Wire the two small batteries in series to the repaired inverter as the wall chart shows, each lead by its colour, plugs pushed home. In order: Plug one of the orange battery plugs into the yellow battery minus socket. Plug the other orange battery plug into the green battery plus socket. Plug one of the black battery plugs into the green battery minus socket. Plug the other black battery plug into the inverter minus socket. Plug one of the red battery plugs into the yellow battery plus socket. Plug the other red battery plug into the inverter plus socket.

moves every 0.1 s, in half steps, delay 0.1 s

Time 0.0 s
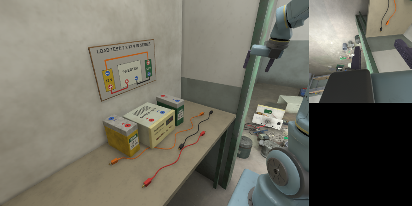C526 R615545406495598519415486550072e588482322

hold
B505500500
B518500500
B533500500
B540500500
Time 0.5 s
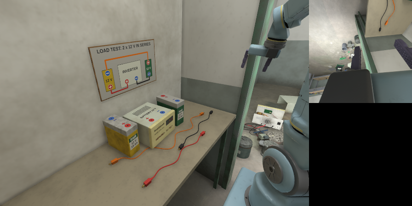C526 R612545409495598520415486550072e586482324

B536500500
B523500500
hold
hold
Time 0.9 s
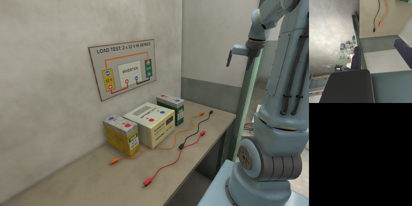C526 R602545419496598519415486550072e576482334

hold
hold
hold
hold
R500500500501460493460
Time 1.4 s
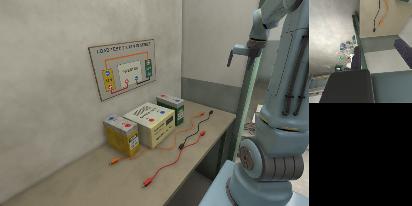C526 R603545418495598519415486550072e576482334

R498500501504420485460
R483506497502430486460
R461512491498462490460
R434518486493476494500
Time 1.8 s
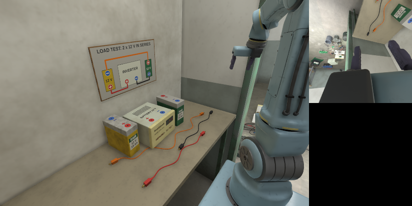C526 R601546418495598519401493513054e576482333

R415526482490476493500
R404530478490472493500
R399530476490468493500
R399530476490468493500
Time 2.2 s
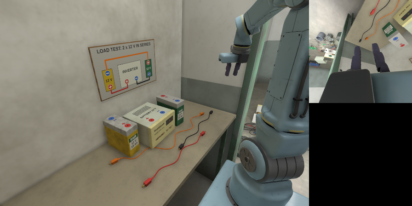C526 R584551414498599513400498494026e574481329

R398532474490468493500
R397532472491468495500
R397532472492468497500
R400532473492470497500
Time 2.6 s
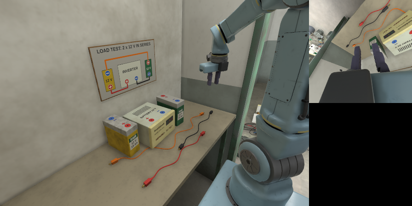C526 R562558408500600506405502469026e572481329

R397532472489468496500
R397532472490468498500
R397532472493468499500
R401532470493468499500
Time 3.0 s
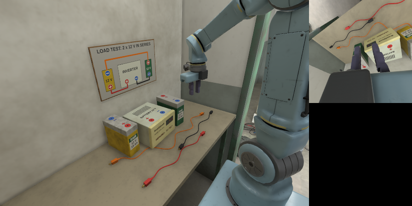C526 R540565402503600499415502448026e569482334

R401534470493468499500
R400534473493470499500
R402532472494470501500
R402534472496468500500
